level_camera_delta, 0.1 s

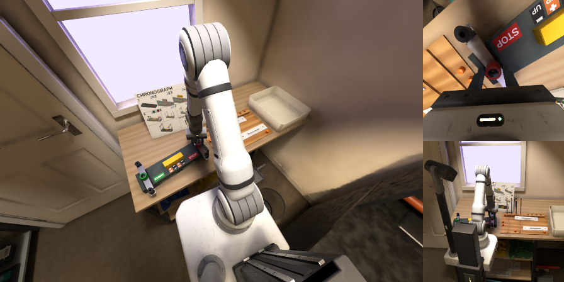R -81 693 488, 0 100 0, -100 0 -10, 42. Base. Head -23 54. Camera 776, 0 81 59, 100 0 0

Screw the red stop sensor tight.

R500499500500500500460 B500500500
